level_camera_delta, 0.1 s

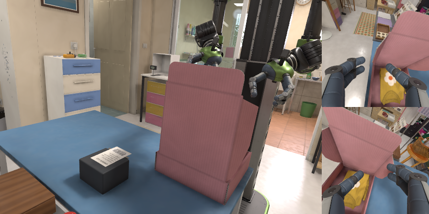R 137 84 728, -47 60 -65, -88 -38 29, 53, tips 0 -35 145, 12 34 146, -12 35 146. L 326 114 600, -50 63 -60, -82 -11 57, 46, tips 0 32 145, 12 -31 146, -12 -31 146. Base. Camera 1188, 2 28 96, 100 -8 0

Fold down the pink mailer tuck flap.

R505485480510487514501t500500500i500500500m500500500 L497491492505508501500t500500500i500500500m500500500 B500500500
